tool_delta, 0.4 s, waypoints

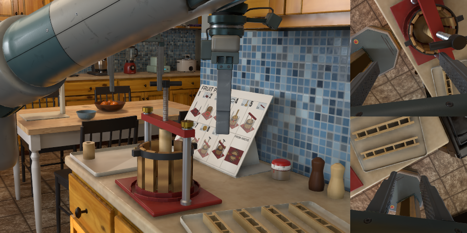R 92 156 768, -1 100 0, -13 0 -99, 44. L -104 122 1107, 1 100 0, 98 -1 18, 116. Base. Camera 443, 0 18 98, 100 -1 0

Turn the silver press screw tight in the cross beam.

R501500500 L566505501501500505500 B500500500
